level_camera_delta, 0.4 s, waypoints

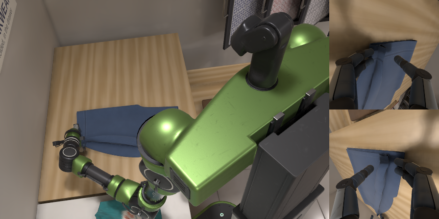R 0 1242 759, -7 82 57, 10 57 -81, 46, tips 0 -32 145, 12 30 147, -12 31 146. L -435 1244 818, -7 82 57, -10 -57 81, 45, tips 0 31 145, 12 -31 147, -12 -31 146. Base. Camera 1453, -4 79 61, 100 5 0

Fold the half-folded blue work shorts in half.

R500490500500500500535t500479500i500521500m500521500 L500490500500500499535t500521500i500479500m500479500 B500500500
